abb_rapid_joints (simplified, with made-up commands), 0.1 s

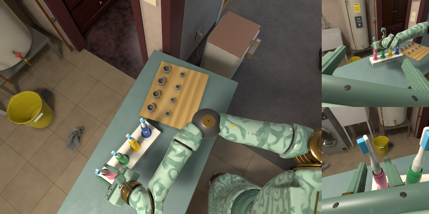R joints 99 14 -99 79 57 -102 -51, 709 -118 1031, 84 -35 -42, -39 -92 0, 34. L joints 16 62 24 136 -89 54 -42, 427 234 1208, 60 -79 -7, -78 -57 -28, 110. Torso joints 291. Base. Camera 487 -94 1781, 7 -35 -93, -99 -11 -3
T_ROB_R: MoveAbsJ [98.8,14.1,-98.9,79.1,56.8,-101.7,-50.9], v10, fine, tool0;
T_ROB_R: g_MoveTo 33.9;
T_ROB_L: MoveAbsJ [15.6,61.6,23.8,136.3,-88.9,53.7,-41.9], v10, fine, tool0;
T_ROB_L: g_MoveTo 110.0;
Set_torso [290.5];
Set_base [0.0,0.0,0.0];

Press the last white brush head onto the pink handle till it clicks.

T_ROB_R: MoveAbsJ [98.8,14.2,-98.8,79.3,56.9,-101.9,-50.9], v20, fine, tool0;
T_ROB_L: MoveAbsJ [15.5,61.5,23.8,136.3,-88.8,53.7,-42.0], v10, fine, tool0;
